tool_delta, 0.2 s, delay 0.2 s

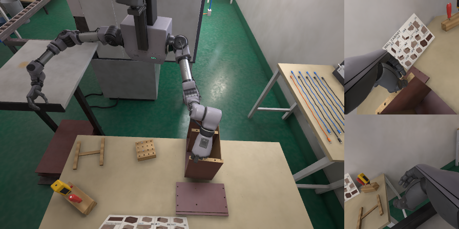R -807 868 726, 67 50 -56, -64 0 -77, 42, tips 15 18 125, 23 76 126, 5 76 125, -13 76 122, -34 76 109. L 138 783 355, 0 100 0, 36 0 93, 12, tips 15 -32 124, 21 -58 125, 5 -60 125, -12 -43 58, -28 -39 52. Base. Camera 1855, 3 79 61, 100 -3 0

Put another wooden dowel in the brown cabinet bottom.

R500500500500500500501t500500500i500500500m500500500r500500500l500500500 L498485494500499500504t500501500i501495500m500497500r500502508l500501506
